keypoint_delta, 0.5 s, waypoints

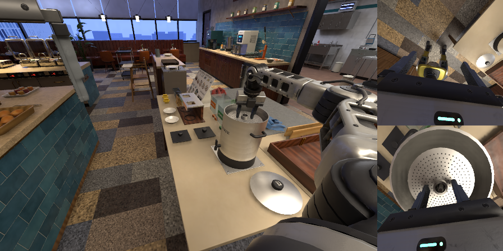R 268 333 609, 4 98 17, 98 0 -18, 54. L -188 64 146, 0 100 0, 78 0 63, 110. Base. Camera 596, 0 54 84, 100 0 0

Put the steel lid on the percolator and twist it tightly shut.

R500479497505500499496501500 L500500500 B500500500
